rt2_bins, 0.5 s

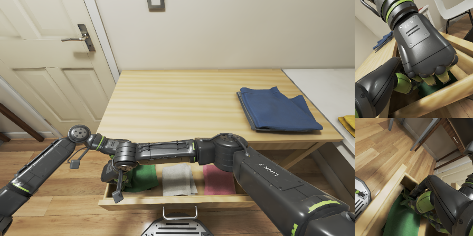R 291 223 746, 6 -15 -99, -2 99 -15, 3, tips 14 29 124, 22 47 125, 7 48 126, -13 47 121, -27 48 109. L 369 208 748, -7 -23 -97, -2 97 -23, 3, tips 16 -33 124, 22 -51 126, 4 -51 127, -13 -47 121, -28 -49 109. Base. Head 0 49. Camera 100 4 1347, 66 0 -75, 0 -100 0

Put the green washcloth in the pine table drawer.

0 128 102 124 105 130 128 255 128 128 128 128 128 128 128 128 128 128 128 128 128 128 128 128 103 125 106 130 128 255 128 128 128 128 128 128 128 128 128 128 128 128 128 128 128 128 128 128 128 128
